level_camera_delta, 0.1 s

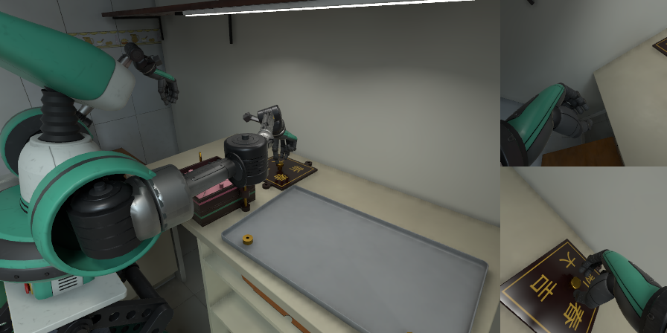R 100 471 984, 0 100 -1, 57 1 82, 36, tips 14 21 125, 24 73 126, 7 72 126, -10 40 66, -21 39 60. L -333 285 1157, 1 100 0, -60 1 -80, 18, tips 15 -30 124, 21 -63 125, 4 -63 125, -12 -64 121, -28 -65 109. Base. Camera 529, -1 46 89, 100 3 0

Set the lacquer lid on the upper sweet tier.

R499502500500500499501t500500500r500500500l500500500 L500500500t500501500i500500500r500501500l500500500 B500500500
